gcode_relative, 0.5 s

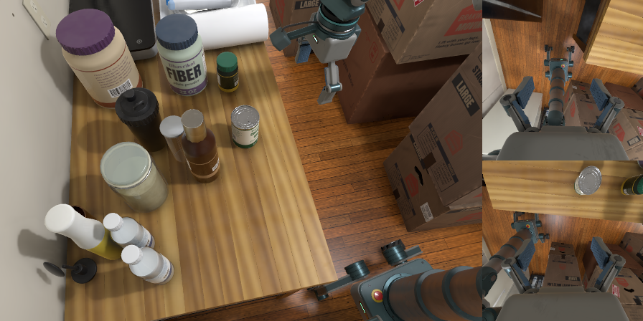R 329 -510 1243, 10 0 -100, -4 -100 0, 96. L 451 -37 1223, 0 0 -100, 0 -100 0, 96. Base. Camera 604 -164 1750, -15 -41 -90, -93 36 -1

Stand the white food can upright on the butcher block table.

T1 G91 G1 X35.1 Y-49.4 Z-88.6 A-0.6 B-14.6 C-5.1 S96.0
T2 G91 G1 X-0.3 Y-1.7 Z-0.4
M100 (base) 0.0 -0.8 0.0
